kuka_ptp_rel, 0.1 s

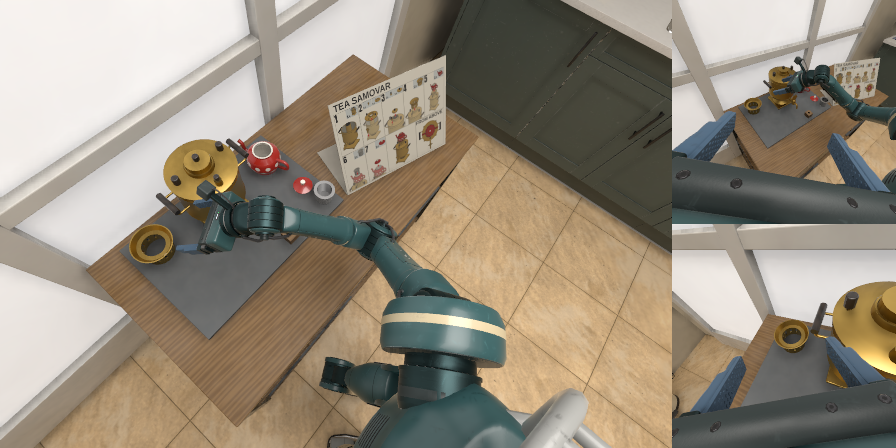R joints 17 41 4 119 -145 77 16, 534 -367 287, 82 0 -57, 0 -100 0, 96. L joints 89 41 -38 117 -76 75 5, 378 44 572, 29 -83 -48, -96 -26 -12, 110. Torso joints 405. Base. Camera 240 -121 971, -1 -41 -91, -98 -16 8

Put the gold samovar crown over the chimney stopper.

R: PTP_REL {A1 -0.07, A2 -1.87, A3 -2.46, A4 -2.21, A5 -2.79, A6 -2.66, A7 0.05}
R: GRIP(102.6)
